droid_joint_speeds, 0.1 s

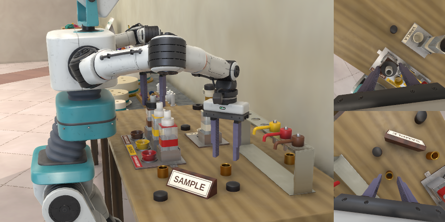R joints 113 58 -124 108 -82 74 1, 437 -305 885, 0 0 -100, -70 71 0, 56. L joints 95 36 -82 131 100 -95 -40, 302 109 963, 0 0 -100, 70 -71 0, 68. Torso joints 340. Base. Camera -24 -1520 1364, 22 94 -25, 97 -23 -3

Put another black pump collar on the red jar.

[0.00, 0.00, 0.00, 0.00, 0.00, 0.00, 0.00, 0.57, 0.12, -0.03, 0.12, -0.06, 0.20, -0.09, 0.00, 0.47, 0.001, 0.000, 0.000, 0.00]
